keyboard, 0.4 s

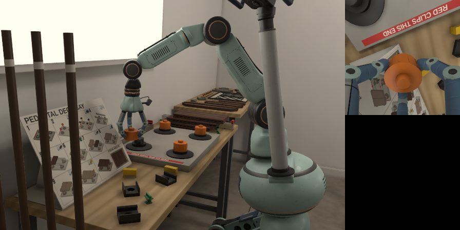R -148 355 1231, 0 100 -1, 28 -1 -96, 52, tips 0 -33 146, 29 17 146, -30 18 146. Base. Camera 499, 1 22 98, 100 -5 0

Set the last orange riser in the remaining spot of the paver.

> d11 r1 w101 q28 x15
